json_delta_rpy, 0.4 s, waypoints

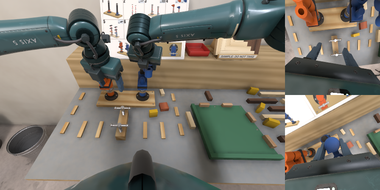R 558 -25 239, 57 -15 -81, -26 -97 0, 43. L 452 114 221, 23 -7 -97, -34 -94 -2, 69. Base. Head 0 44. Camera 112 0 501, 72 0 -69, 0 -100 0

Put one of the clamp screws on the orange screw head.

{"right": {"position": {"x": -0.5, "y": -0.1, "z": 1.4}, "grip": 0.31}, "left": {"position": {"x": -94.7, "y": -21.9, "z": -77.0}, "rotation": {"roll": 0.0, "pitch": 2.5, "yaw": 19.6}, "grip": 0.83}, "base": {"forward": -0.1, "left": 0.1, "turn_left": 0.0}}
